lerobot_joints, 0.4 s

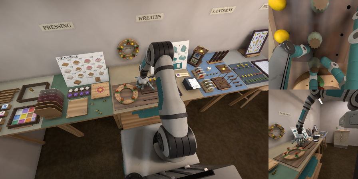R joints 3 59 89 0 31 -132, 629 -25 44, 0 0 -100, -64 77 0, 33, tips 0 -24 146, 109 -35 133, 15 19 146, -14 20 146, -112 -37 130. Torso joints 858. Base. Camera 13 174 942, 55 -10 -83, -19 -98 0
{"j1.pos": 2.6, "j2.pos": 59.2, "j3.pos": 89.5, "j4.pos": -0.2, "j5.pos": 31.1, "j6.pos": -131.8, "grip.pos": 21, "thumb_x.pos": 0.0, "thumb_y.pos": -24.4, "thumb_z.pos": 146.4, "index_x.pos": 108.8, "index_y.pos": -35.4, "index_z.pos": 132.8, "middle_x.pos": 14.6, "middle_y.pos": 19.5, "middle_z.pos": 146.4, "ring_x.pos": -14.2, "ring_y.pos": 20.3, "ring_z.pos": 146.1, "little_x.pos": -112.2, "little_y.pos": -36.7, "little_z.pos": 129.8, "t1.pos": 857.6, "forward.pos": 0.0, "left.pos": 0.0, "turn_left.pos": 0.0}

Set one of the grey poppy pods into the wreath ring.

{"j1.pos": 2.6, "j2.pos": 59.1, "j3.pos": 89.5, "j4.pos": -0.2, "j5.pos": 31.1, "j6.pos": -131.8, "grip.pos": 4, "thumb_x.pos": 0.0, "thumb_y.pos": -11.6, "thumb_z.pos": 146.4, "index_x.pos": 112.7, "index_y.pos": -36.5, "index_z.pos": 128.9, "middle_x.pos": 6.9, "middle_y.pos": 9.5, "middle_z.pos": 146.6, "ring_x.pos": -7.4, "ring_y.pos": 10.1, "ring_z.pos": 146.2, "little_x.pos": -113.1, "little_y.pos": -36.7, "little_z.pos": 128.7, "t1.pos": 857.6, "forward.pos": -0.1, "left.pos": -0.2, "turn_left.pos": 0.0}
